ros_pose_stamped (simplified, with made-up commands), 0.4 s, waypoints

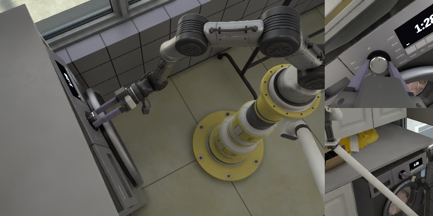R 562 239 19, 66 73 -17, 51 -61 -61, 54. Camera 274 420 884, 10 -31 -95, -95 -30 0
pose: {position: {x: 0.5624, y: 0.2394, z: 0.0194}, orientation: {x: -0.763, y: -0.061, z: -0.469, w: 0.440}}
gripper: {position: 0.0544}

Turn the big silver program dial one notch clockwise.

pose: {position: {x: 0.5613, y: 0.2392, z: 0.0195}, orientation: {x: -0.763, y: -0.061, z: -0.469, w: 0.440}}
gripper: {position: 0.0800}
